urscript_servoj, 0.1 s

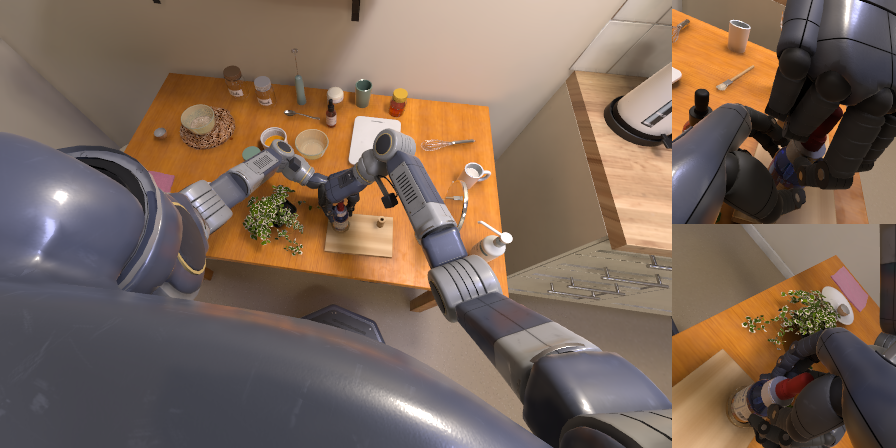R joints -25 41 -18 48 48 -84 -86, 407 140 121, 0 -1 -100, -53 85 -1, 23, tips 13 27 124, 25 65 125, 6 66 125, -10 43 55, -22 42 51. L joints 42 39 -72 35 108 -82 -54, 413 141 75, -60 -57 -56, -69 73 0, 37, tips 14 -18 124, 24 -70 125, 5 -70 125, -10 -43 56, -22 -42 50. Torso joints 695. Base. Head 22 66. Camera 89 24 783, 38 15 -91, 38 -93 0
servoj([-0.4392, 0.7081, -0.3213, 0.8376, 0.8445, -1.4627, -1.4985]) # right
rq_move(193) # right
set_thumb([0.013, 0.027, 0.124]) # right
set_index([0.025, 0.065, 0.125]) # right
set_middle([0.006, 0.066, 0.125]) # right
set_ring([-0.010, 0.043, 0.055]) # right
set_little([-0.022, 0.042, 0.051]) # right
servoj([0.7401, 0.6721, -1.2486, 0.6038, 1.8864, -1.4280, -0.9478]) # left
rq_move(158) # left
set_thumb([0.014, -0.018, 0.124]) # left
set_index([0.024, -0.070, 0.125]) # left
set_middle([0.005, -0.070, 0.125]) # left
set_ring([-0.010, -0.043, 0.056]) # left
set_little([-0.022, -0.042, 0.050]) # left
set_torso([0.695])
set_base([0.000, 0.000, 0.0000])
set_head([0.3873, 1.1502])

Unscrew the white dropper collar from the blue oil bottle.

servoj([-0.4396, 0.7079, -0.3218, 0.8392, 0.8439, -1.4623, -1.4950]) # right
rq_move(228) # right
set_thumb([0.012, 0.027, 0.124]) # right
set_index([0.025, 0.064, 0.125]) # right
set_middle([0.005, 0.066, 0.125]) # right
set_ring([-0.010, 0.043, 0.056]) # right
set_little([-0.021, 0.042, 0.052]) # right
servoj([0.7351, 0.6738, -1.2467, 0.5982, 1.8888, -1.4271, -0.9496]) # left
rq_move(197) # left
set_thumb([0.016, -0.057, 0.110]) # left
set_index([0.022, -0.052, 0.120]) # left
set_middle([0.005, -0.054, 0.120]) # left
set_ring([-0.011, -0.042, 0.056]) # left
set_base([0.000, 0.000, -0.0002])
set_head([0.3859, 1.1486])
